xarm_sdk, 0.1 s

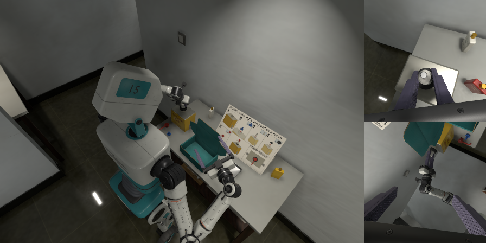R 321 -229 376, 47 88 -7, -83 41 -38, 128. L 575 182 210, 46 20 -87, 40 -92 0, 29. Base. Camera -198 -530 1252, 47 44 -76, 68 -73 0
right.set_servo_cartesian([320.8, -229.0, 375.9, -100.3, 67.3, -37.5])
right.set_gripper_position(850)
left.set_servo_cartesian([575.5, 181.9, 209.7, -180.0, -30.1, 23.3])
left.set_gripper_position(192)
base.move(0.0, 0.0, 0.0)

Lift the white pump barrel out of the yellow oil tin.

right.set_servo_cartesian([324.5, -224.2, 377.0, -100.9, 65.8, -37.6])
left.set_servo_cartesian([572.8, 186.3, 213.8, -179.9, -30.1, 23.3])
left.set_gripper_position(2)
